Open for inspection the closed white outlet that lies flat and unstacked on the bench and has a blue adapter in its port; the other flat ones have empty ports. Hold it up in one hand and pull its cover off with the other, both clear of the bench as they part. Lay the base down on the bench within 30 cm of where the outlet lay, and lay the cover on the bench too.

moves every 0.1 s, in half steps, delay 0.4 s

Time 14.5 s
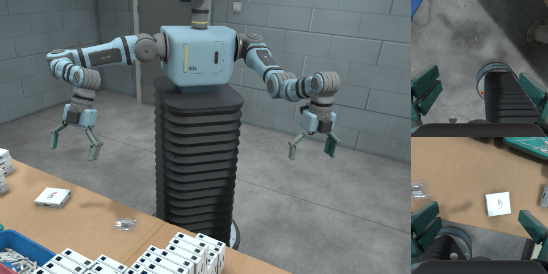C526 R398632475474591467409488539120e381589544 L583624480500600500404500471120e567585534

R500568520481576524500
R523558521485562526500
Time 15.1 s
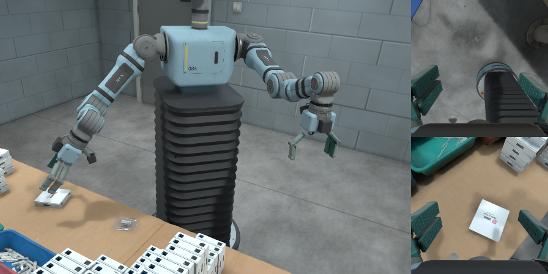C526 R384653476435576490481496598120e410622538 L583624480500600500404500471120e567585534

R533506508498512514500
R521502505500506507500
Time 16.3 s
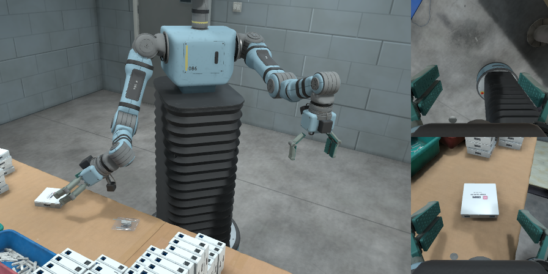C526 R393663481420560509510499599103e429629536 L584624480500600500404500471120e567585534

hold
R501500502
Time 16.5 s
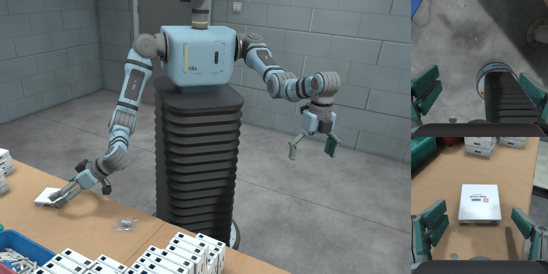C526 R388667482420560509510499599103e426628536 L583624480500600500404500471120e567585534

R501500502499500498471
hold
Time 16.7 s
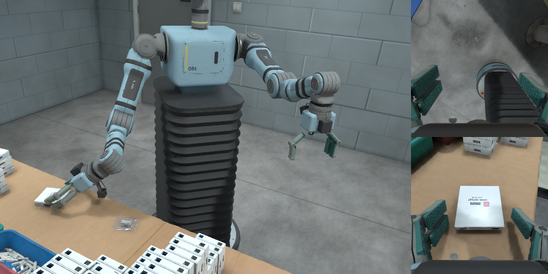C526 R387668482420560509510499599103e425628537 L583624480500600500404500471120e567585534

hold
R500500500
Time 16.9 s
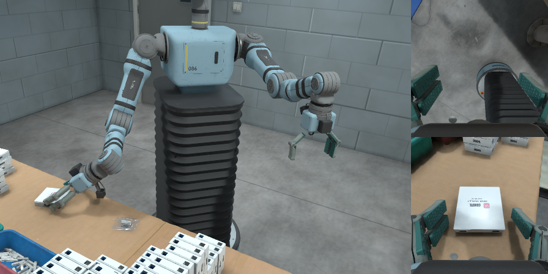C526 R386668482420560508510500600103e425628537 L584624480500600500404500471120e567585534

hold
hold
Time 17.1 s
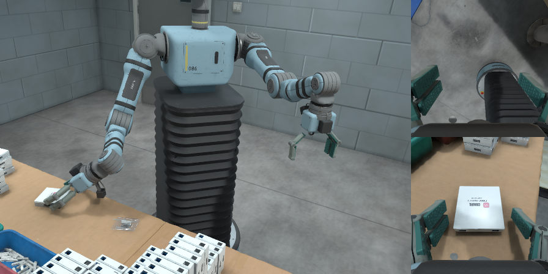C526 R387669482421561508510500599100e425628537 L584624480500600500404500471120e567585534

R500500500500500500495
hold
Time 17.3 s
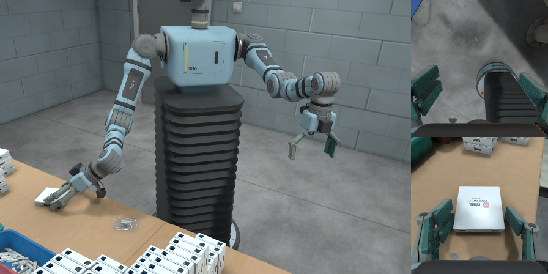C526 R386669482421561508510500599078e425628537 L583624480500600500404500471120e567585534

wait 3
R500488500
R502474499501498502500
R504458495501490502500
R506450491501482502500
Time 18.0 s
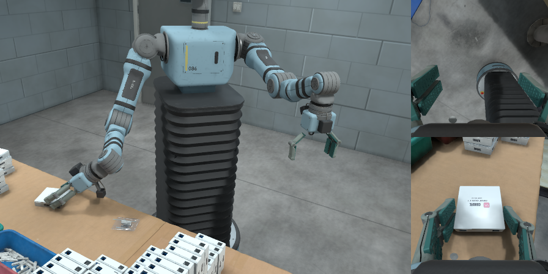C526 R387669482421561508510500599078e425628537 L584624480500600500404500471120e567585534

R508458484500474500500
R512470479500466503500
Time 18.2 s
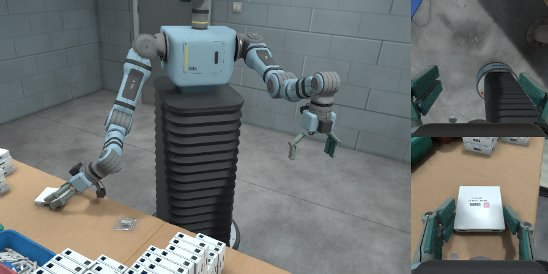C526 R387667482421561508510500600078e424628537 L583624480500600500404500471120e567585534

R513476478500462503500
R513476478500460500500
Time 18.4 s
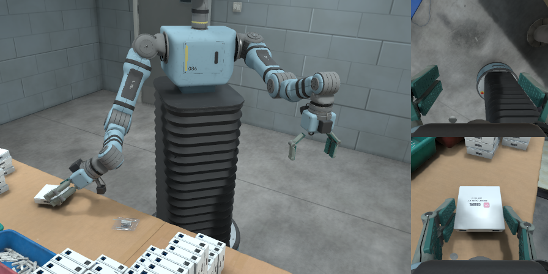C526 R387662481421561504505500600078e422628539 L583624480500600500404500471120e567585534

R512478479500462500500
R511480482500468500500
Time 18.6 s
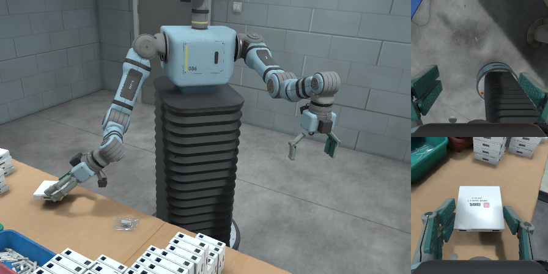C526 R388658479421561496495500600078e421629541 L584624480500600500404500471120e567585534

R508486487500476500500
R506492491500484500500
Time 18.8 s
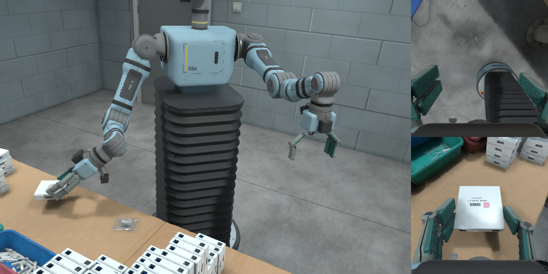C526 R390656477422560485481500598078e418630544 L584624480500600500404500471120e567585534

hold
hold
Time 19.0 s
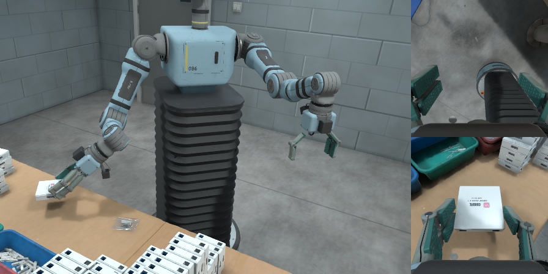C526 R391653475425560473466500594078e416629547 L583624480500600500404500471120e567585534

R500498500
hold
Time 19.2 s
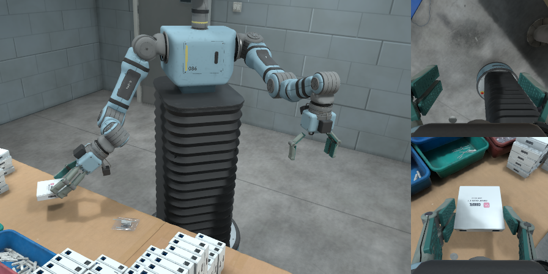C526 R392653474427561469461500592078e414629548 L583624480500600500404500471120e567585534

hold
hold
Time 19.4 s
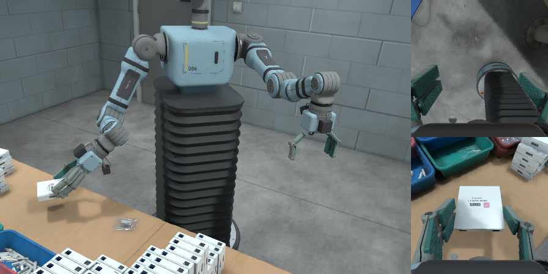C526 R392652473427560467459500591078e414629548 L584624480500600500404500471120e567585534

R507496500500496503500
R518494497501490504500
R534488495504480505500
R547484493505472506500
R557480490506466508500
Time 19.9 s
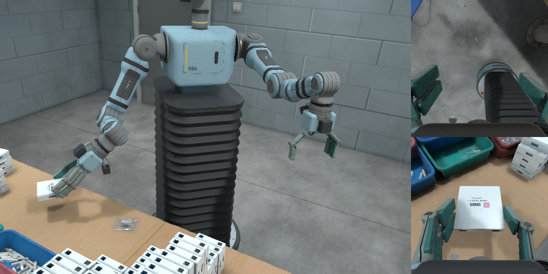C526 R392652473427560467459500591078e415629548 L583624480500600500404500471120e567585534

R563478488504464509500
R568478487506462511500
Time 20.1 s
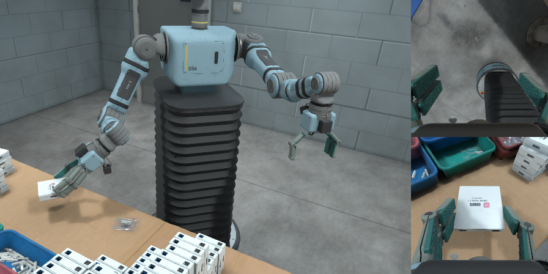C526 R395652473428559464455499589078e416630549 L583624480500600500404500471120e567585534

R568478487506460511500
R566478488507460510500
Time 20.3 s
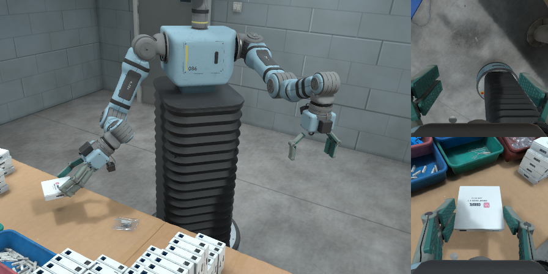C526 R400650472431558458445496584078e419632551 L583624480500600500404500471120e567585534

R568478487506460508500
R568478487506460508500
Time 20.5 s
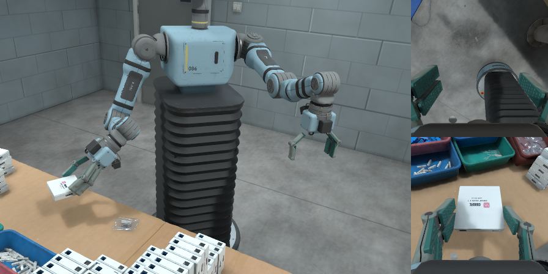C526 R407647471435557450435492576078e423634553 L583624480500600500404500471120e567585534

R568478487504460509500
R569476489506460511500
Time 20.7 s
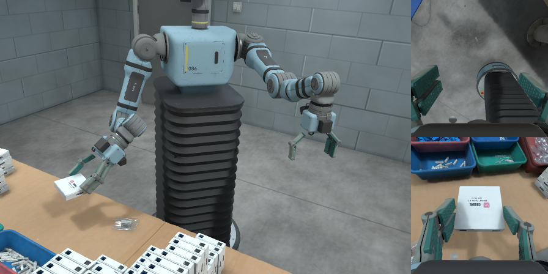C526 R413645470440556443426487566078e426636554 L584624480500600500404500471120e567585534

R569476489506460511500
R569478489506460508500
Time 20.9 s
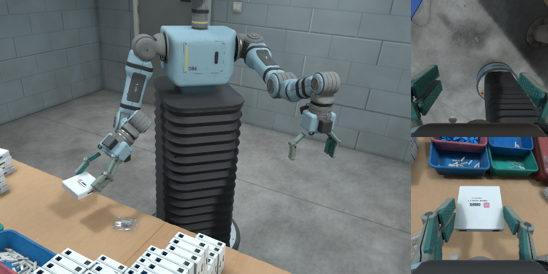C526 R420643469447556436418483554078e430637555 L583624480500600500404500471120e567585534

R569478489506460508500
R569478489506460508500
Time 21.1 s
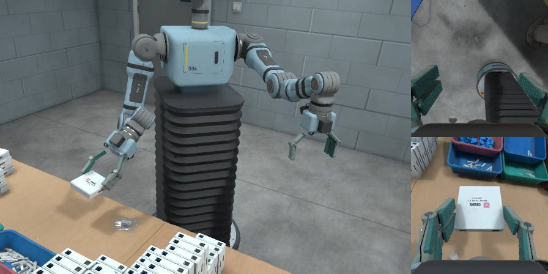C526 R427640467454555431412479542078e434638556 L583624480500600500404500471120e567585534

R569478489506460508500
R569478489506460508500
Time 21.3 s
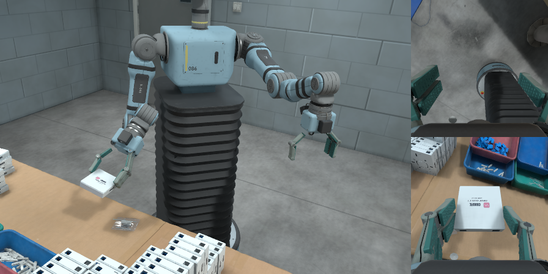C526 R434638466462556426408475529078e438638556 L584624480500600500404500471120e567585534

R570476488507458510500
R570476488507458510500
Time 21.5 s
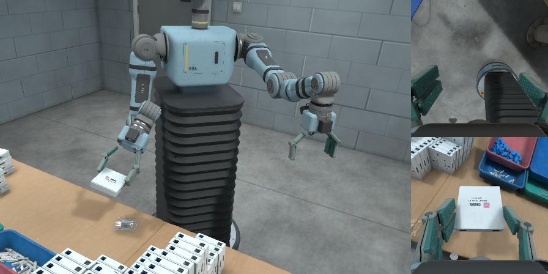C526 R441636465470556423405471516078e442638555 L584624480500600500404500471120e567585534

R570476490506458508500
R570478490506460508500
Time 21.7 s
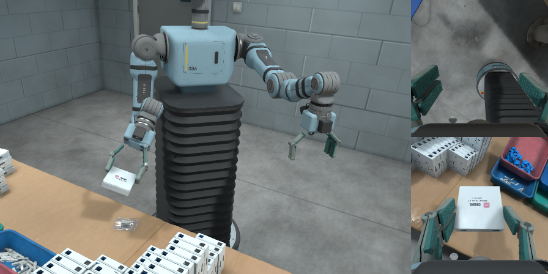C526 R448634464479557421405468502078e445638554 L584624480500600500404500471120e567585534

R570478490506460508500
R570476490506460508500
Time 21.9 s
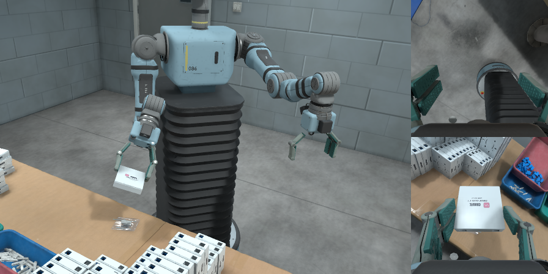C526 R455631463488559420407464488078e448637551 L584624480500600500404500471120e567585534

R570476490506458508500
R570476490506458508500
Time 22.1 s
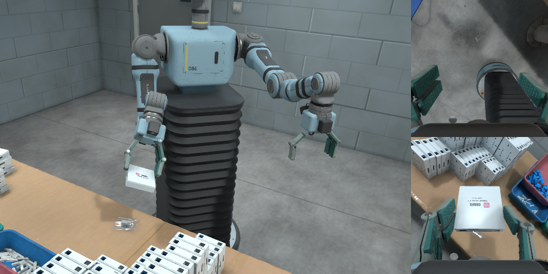C526 R462629462497560420411462474078e452636548 L584624480500600500404500471120e567585534

R568478492506460508500
R568476492506460508500
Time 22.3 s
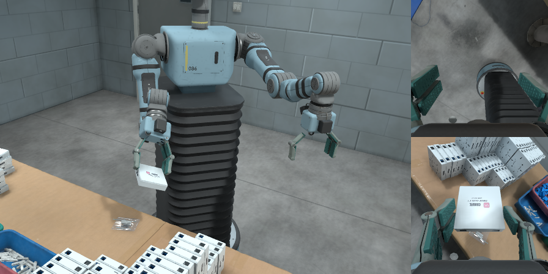C526 R469627461506562422417460462078e455634545 L584624480500600500404500471120e567585534

R568476492506460508500
R568476492507460510500
